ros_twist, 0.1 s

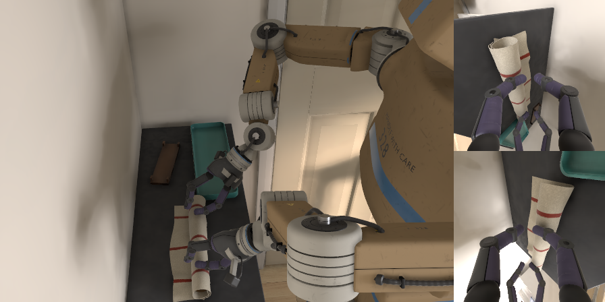R 492 -145 59, 68 26 -68, -71 0 -71, 13, tips 0 -17 146, 0 13 146. L 492 16 59, 69 -26 -68, 70 1 71, 12, tips 0 16 146, 0 -13 145. Base. Camera 466 608 828, -6 -78 -62, -100 7 0

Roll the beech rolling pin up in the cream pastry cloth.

right_twist: {linear: {x: 0.138, y: 0.004, z: 0.001}, angular: {x: 0.00, y: 0.00, z: 0.00}}
right_gripper: {position: 0.023}
right_thumb: {thumb_x: 0.000, thumb_y: 0.000, thumb_z: 0.000}
right_index: {index_x: 0.000, index_y: 0.012, index_z: 0.002}
left_twist: {linear: {x: 0.141, y: -0.001, z: -0.005}, angular: {x: 0.00, y: 0.00, z: 0.00}}
left_gripper: {position: 0.016}
left_thumb: {thumb_x: 0.000, thumb_y: 0.000, thumb_z: 0.000}
left_index: {index_x: 0.000, index_y: 0.000, index_z: 0.000}
cmd_vel: {linear: {x: 0.000, y: 0.000}, angular: {z: 0.00}}
